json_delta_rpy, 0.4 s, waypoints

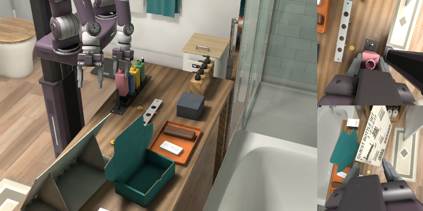R 312 -398 1191, 17 -52 -84, -95 -30 0, 69. L 256 -30 1009, 2 -36 -93, -100 -5 0, 48. Base. Camera 1095 -1588 2145, -30 74 -60, 93 38 0

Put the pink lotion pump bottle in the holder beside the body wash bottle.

{"right": {"position": {"x": -0.6, "y": -0.1, "z": 0.2}}, "left": {"position": {"x": -0.7, "y": 0.8, "z": -20.7}, "rotation": {"roll": 0.1, "pitch": -0.5, "yaw": -2.5}, "grip": 0.37}}
